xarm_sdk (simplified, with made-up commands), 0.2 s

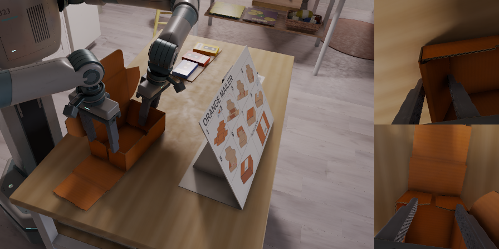R 595 -94 88, -2 8 -100, -99 -16 0, 72. L 573 104 42, -20 -10 -98, 18 -98 6, 42. Base. Camera 1172 -490 768, -44 60 -67, 78 63 6
right.set_servo_cartesian([594.6, -93.7, 87.7, 179.8, 4.5, -80.9])
right.set_gripper_position(481)
left.set_servo_cartesian([572.8, 104.0, 42.3, 176.4, 12.1, 9.4])
left.set_gripper_position(280)
base.move(0.0, 0.0, 0.0)

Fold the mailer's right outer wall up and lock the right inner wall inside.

right.set_servo_cartesian([594.1, -96.5, 70.2, 180.0, 4.0, -81.1])
right.set_gripper_position(487)
left.set_servo_cartesian([572.3, 113.1, 27.3, 185.7, 11.7, 11.4])
left.set_gripper_position(241)
